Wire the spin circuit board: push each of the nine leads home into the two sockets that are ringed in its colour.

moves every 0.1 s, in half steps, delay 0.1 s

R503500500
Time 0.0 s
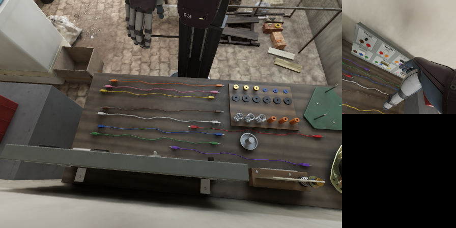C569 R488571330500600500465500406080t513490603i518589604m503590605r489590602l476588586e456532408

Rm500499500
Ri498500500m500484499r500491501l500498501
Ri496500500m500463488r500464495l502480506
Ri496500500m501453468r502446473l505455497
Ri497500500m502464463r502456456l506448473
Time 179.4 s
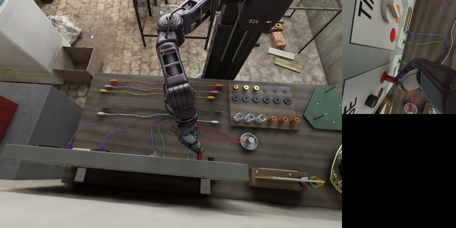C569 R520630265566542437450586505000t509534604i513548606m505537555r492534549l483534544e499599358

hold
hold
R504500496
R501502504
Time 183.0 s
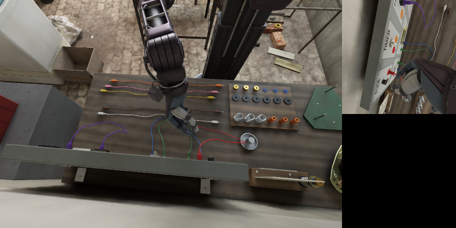C569 R511600274566541437450586504010t513523604i513555605m505536562r492534556l482533550e490572368

R505506506501498501500
R507518510503492506500
R511536517505484514500
R517554525506474524500
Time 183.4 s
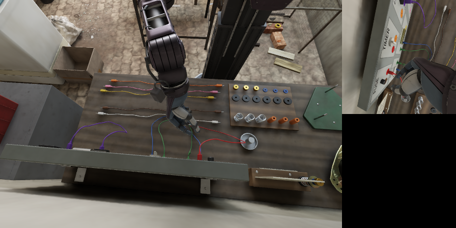C569 R512603276567544441447585503010t513523604i513555605m505536562r492534556l482533550e489573368

R519562526510468532500
R519560526513464535500
R519552523511462536500
R518546519511462536500e512496484
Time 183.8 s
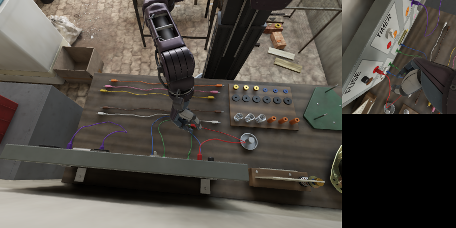C569 R515617282567563461429571494010t513523604i513555605m505536562r492534556l482533550e490576367

R516540518513462537500e514482479
R516536515511462536500
R516534515511462536500
R516534515513462535500
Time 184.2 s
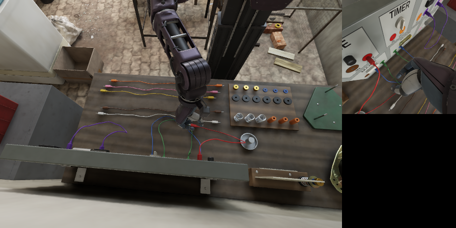C569 R518627286555582485417551477010t513523604i513555605m505536562r492534556l482533550e494574362

R515532513513462535500
R515530513511462536500
R515530513511462536500
R516532515513462537500
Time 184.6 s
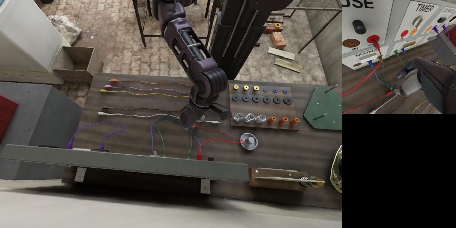C569 R520634289532594506416531456010t513523604i513555605m505536562r492534556l482533550e498574358

R516534515511462536500
R516534515511462536500
R518536516511462536500
R519536518511462536500
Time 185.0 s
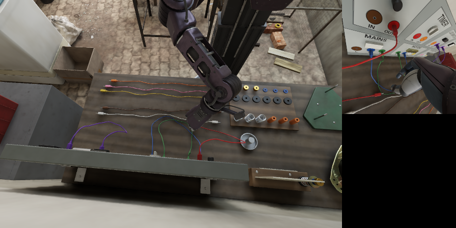C569 R522642292502598519425514435010t513523604i513555605m505536562r492534556l482533550e503576354

R519538518511462536500
R519542521511462536500
R520548522511462536500e558466460
R520554522511462536500e567474458
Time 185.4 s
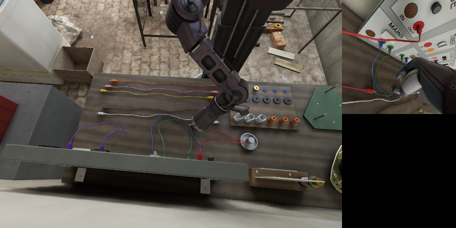C569 R525651296470592524445503417010t513523604i513555605m505536562r492534556l482533550e512575347

R516560523511464536500
R517574528511464533500
R513572523509470527500
R508566517508478520500
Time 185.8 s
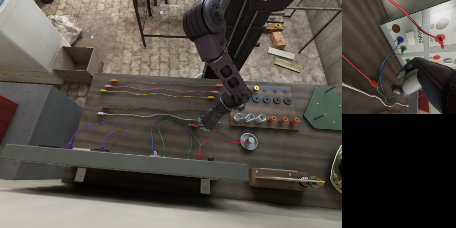C569 R527665301442579518469500405010t513523604i513555605m505536562r492534556l482533550e523582342

R504548510504486513500
R501530504
R500514503
R500504503
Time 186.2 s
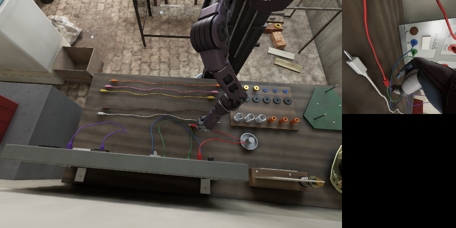C569 R527674302434574515477500403010t513523604i513555605m505536562r492534556l482533550e526588342

hold
hold
R494510503
R490520504
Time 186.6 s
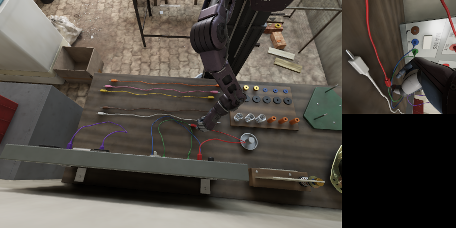C569 R527676302435574515477500403010t513523604i513555605m505536562r492534556l482533550e526589343

R490528504
R493528504t500505500i500495500
R497524503
R501514501t500505500i500495500
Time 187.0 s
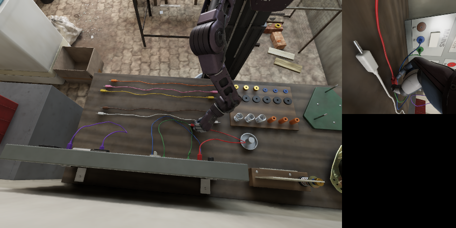C569 R525682303435574515477500403005t513526605i513552605m505536562r492534556l482533550e526594344

R501506501t500505500i500495500
Rt501505500i501495500
Rt501505500i501493500
Rt501503499i501495499r500500499
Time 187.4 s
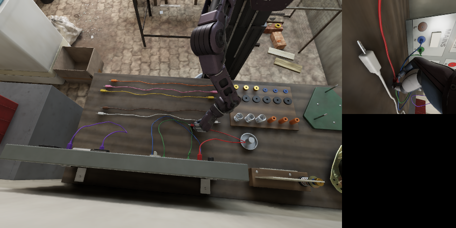C569 R525682303434574515477499403001t512529605i513550607m505536562r492534556l482533550e526594344

R500498503t501508497i502491496m500500498r500500498l500500498
R500490503503500500500t501510496i502490495m500500497r500500497l501500498
R501472501t501511497i502489496
R503456500t501509498i501492498m500500497r500500498l501500498
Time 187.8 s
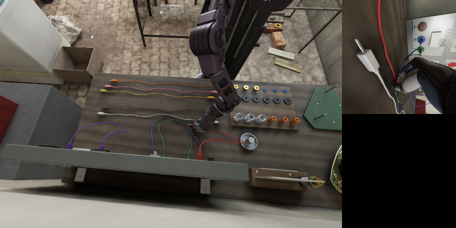C569 R524679303434574516477500403001t512529604i514549605m505537560r492534553l483533548e525592343

R503456503t501506499i501494499r500500498l500500498
R503468503i501493498m500500497r500500498
R501482501500500500500l500501499
Rt501507498m500500499r499501499
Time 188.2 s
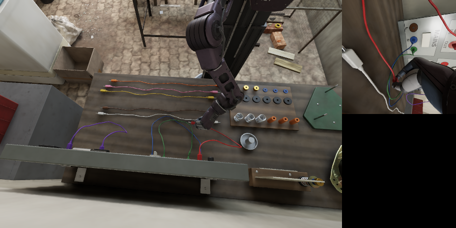C569 R524673303434574515477500403001t512529605i514549606m505537557r492534551l482533546e522587343

hold
hold
hold
R501486501e503486497
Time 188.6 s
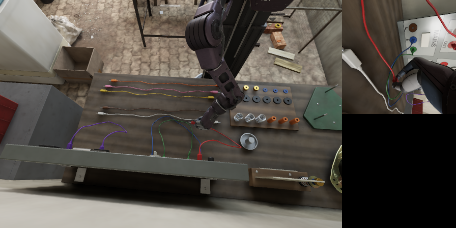C569 R524672303434574515477500403001t512529605i514549606m505537557r491535551l482534546e522587343

R500470500504496502500t501511497i501490497
R493452493517488509500t502512496i502489496m500500498r500501498l500500498
R484442488528480515500
R475442482535474517500i502488496m500500498
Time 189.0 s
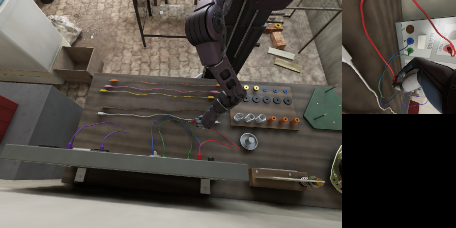C569 R522663301429568518485510402000t513530605i514549606m505537555r491535549l482534545e521579343

R473450479539470519500m500501498r500501498l500501499
R473460479539468519500t502512496i501487496l500501499e488470505
R475466479537466517500t502514495i502485494e485478508
R478470485537464517500t502516494i502483493m500500499e480488510
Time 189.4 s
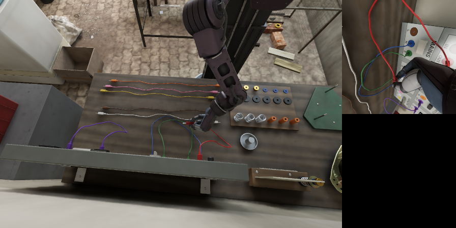C569 R516654296417553516505537407001t513530605i514549606m505538553r491536548l482535543e519572344

R479472486537462517500t503518493i503481492r500500499e475500512
R479474486536462516500t503520492i503480491e474500513
R479476489535462517500t503522490i504478490e477498513
R481476491532460517500e477498513
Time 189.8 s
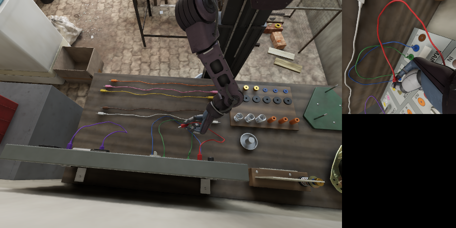C569 R511648293408539504523561424000t513530605i514549606m505538553r492536547l482535543e514571346

R482476489532460517500t502519493i503481492e472502517
R479474489530458516500t502512496i501486495l500500499e474498516
R478474491530458516500t502510497i501488496e472494520
R478472488529458517500i502489496e471498521
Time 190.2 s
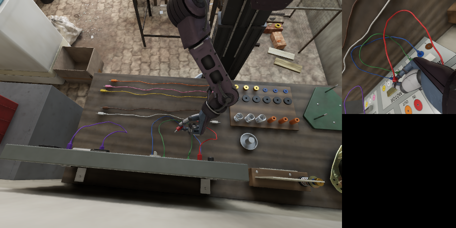C569 R506643289406530483534579450001t513530605i513549606m505538553r492536547l481535542e508570350

R477470486528456518500e472498520
R472468485526456520500e474492521
R471466480523456519500e471500524
R469464466522456521500e479504516
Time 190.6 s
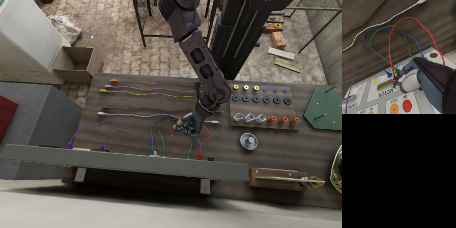C569 R500636285412523459535591478001t513530605i514549606m505538553r492536547l481535542e502570355

R468468456520458519500
R478478449515466516500t501513496i501487496
R490486447511476512500
R496494460505488506500t501511496i501488496
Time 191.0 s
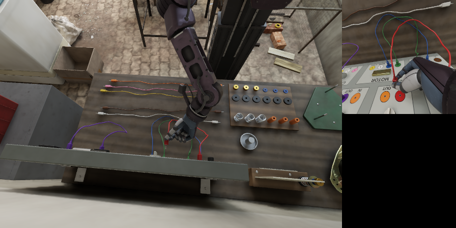C569 R495631273422520440527596497001t513530605i513549606m505538553r492536547l481535542e504570353

R500496476
R502498490499498501500
R501498499
hold
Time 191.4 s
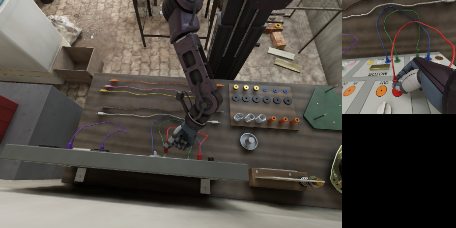C569 R494631270423519439526597498001t513530604i513549606m505538553r492536547l481535542e506571352

hold
hold
R500496497507502499500
R500494494513502499500
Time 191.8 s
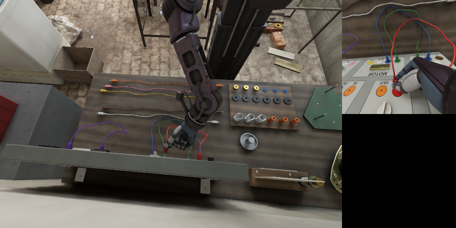C569 R494631269423520439526597499001t513530604i513549606m505538553r492536547l481535542e507571351

R503496492510500499500
R503498494
R502498496
R502496496
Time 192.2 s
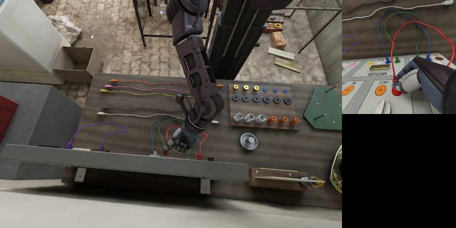C569 R494631268423524440527596504001t513530604i513549606m505538553r492536547l481535542e509571349

R502496493
R502498490
R500498489
R502496487t501512496i502487495
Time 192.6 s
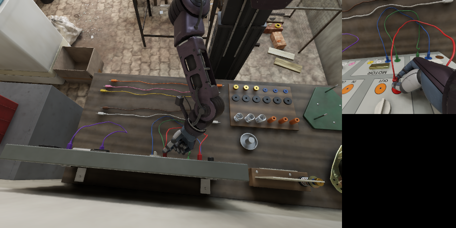C569 R494631266423524441527596504001t514530604i513549606m505538553r492536547l481535542e511572348

R500496489t500514495i502485494
Rt499516495i503483493
Rt499518493i503481492
Rt500520492i504479491
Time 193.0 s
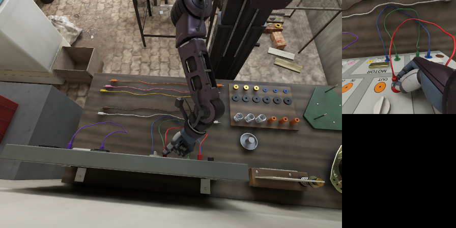C569 R494630265423524441527596504000t514530605i514549606m505538553r492536547l481535542e512573348

Rt500522491i503477489
Rt502521491
hold
Rt504521491
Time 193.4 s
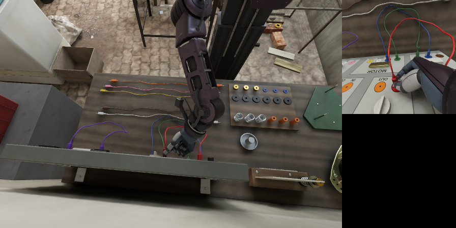C569 R494630265423524441527596504000t512530604i515548606m505538553r492536547l481535542e512573348

hold
hold
hold
hold
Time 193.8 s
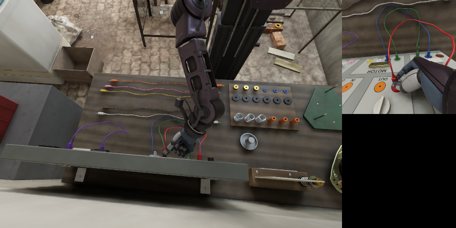C569 R494630265423524441527596504000t513530604i514548606m505538553r492536547l481535542e512573348

hold
hold
hold
hold
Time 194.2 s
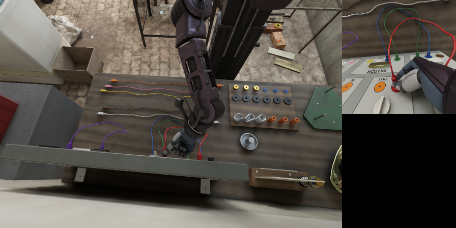C569 R494630265423524441527596504000t513530604i514548606m505538553r492536547l481535542e512573348

R503498500
hold
hold
hold
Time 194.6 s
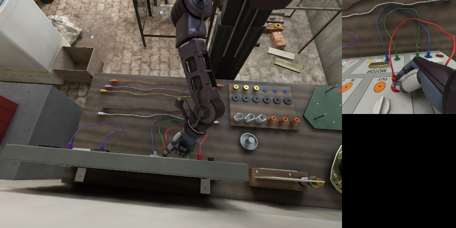C569 R494630265423524440527596504000t513530604i514548606m505538553r492536547l481535542e512573348

hold
R502500496
R503500492t504525489i504475487
Ri504474487
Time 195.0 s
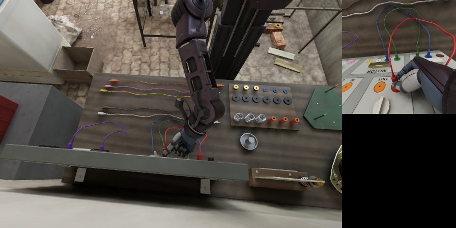C569 R494631264423524441527596504000t514530604i514548606m505538553r492536547l481535542e513573347

hold
R502498496
hold
hold
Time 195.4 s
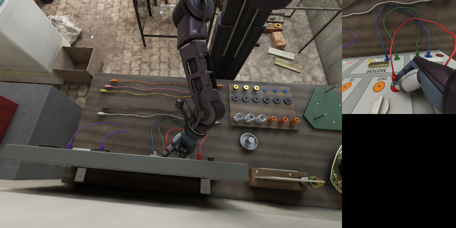C569 R494631264423524441527596504000t515530605i514548606m505538553r492536547l481535542e513574347

hold
hold
hold
Rt500525489
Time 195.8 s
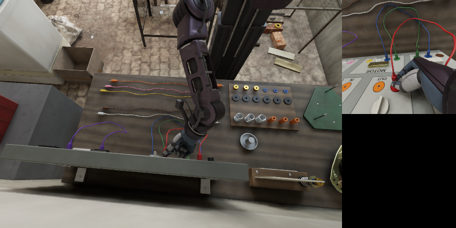C569 R494631264423524441527596504000t515530605i514548606m505538553r492536547l481535542e513574347

hold
hold
hold
hold
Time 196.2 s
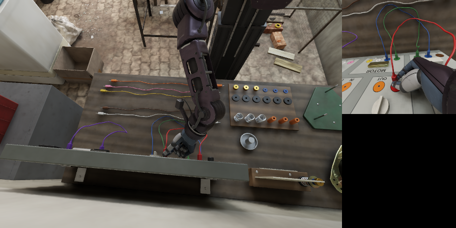C569 R494631264423524441527596504000t515531605i514548606m505538553r492536547l481535542e513574347

hold
Rt501529486i506470483
Rt501530485i506469482
R502496496
hold
R500496494
R502498496
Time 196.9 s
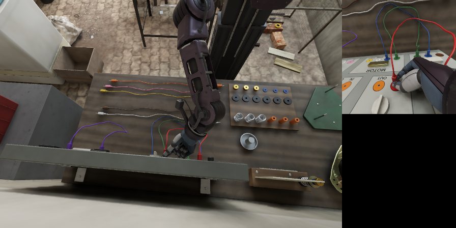C569 R494631263423524441527596504000t513531604i514548606m505538553r492536547l481535542e513574347

R502498496
hold
hold
hold
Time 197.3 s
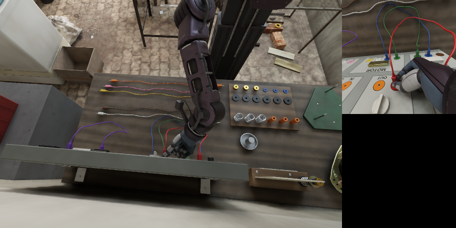C569 R494630263423524441527596504000t513531604i514548606m505538553r492536547l481535542e514574346

hold
R503498500t502523490i504475488
R503498506t500508497i501491497
R502500511499500501500t500499500i500501500
R501502518496500501500t500497500i500503500
R503502533493500501500t501496500i500505500
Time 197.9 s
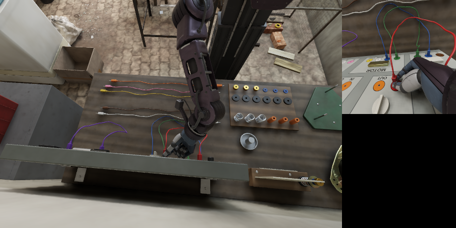C569 R494631264423523440526596503002t512529605i514550606m505538553r492536547l481535542e511573348

R502502541490500501500t501496500i500504499m500499504r500499504l501498502
R502500528i499502499r500499503l501499504
Rt500499500m500499507r500498506
Rr500500503l500500505
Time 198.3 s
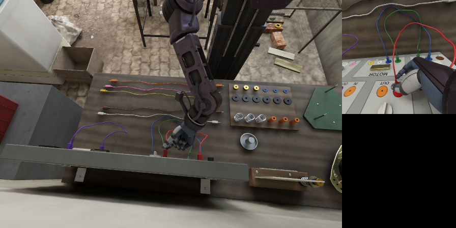C569 R494631270423519439526597498007t513525605i513554605m505537556r492535550l482533545e506571352

Rm500501503r500500503
Rt499506500i500496500m500500503r500500503l500499503
Rm500500503r500499503
R501496504t500506500i501496500
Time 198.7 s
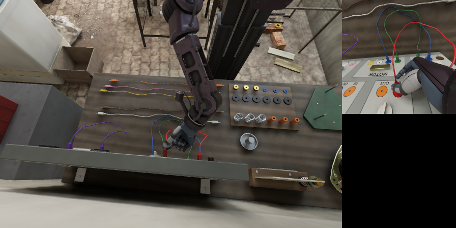C569 R494631270423520439526597498004t512527605i513552605m506536561r492534554l482533549e506571352

Rt500506500i500495500
Rt500505500i500496500
Rt500505500i500495500
Rt501505499i501496499
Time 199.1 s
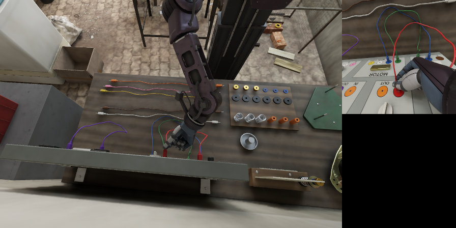C569 R494631270423520439526597498000t512533605i513548606m505536563r492534555l482532550e506571352

Rt501510497i502490497m500500498r500500498l500501499
Rt501511496i502489496m500500497l501500498
Rr500500497
Ri501490497m500500497l501500498
R503498500m500500497r500500498l501500498
R501498499r500500498
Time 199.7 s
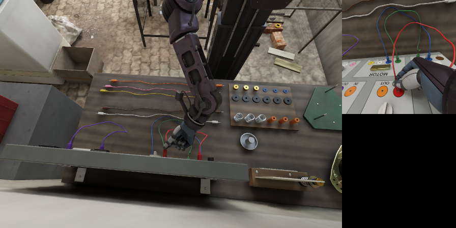C569 R494631270423520439526597498000t513534605i513547606m506536558r492534552l483533547e506571352

R503498494m500500497r500500498l500500498
R503498489
R504496483
R504496478m500501498r500501498l500501499
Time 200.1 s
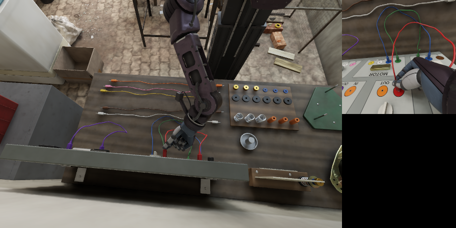C569 R494631269423520440526597498000t515534605i513548606m506537556r492533550l482533545e507572351

R505498479
R507498480
R502500482
R499500482
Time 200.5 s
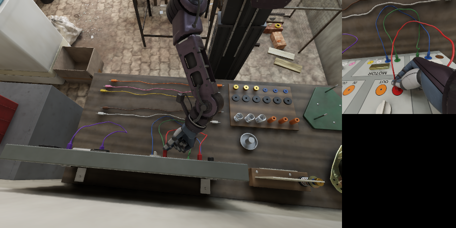C569 R494631268423520440526597499000t517534605i514548606m506538554r492534549l482534544e509573350

R497496481r499501499l500501499
R498494480
hold
hold
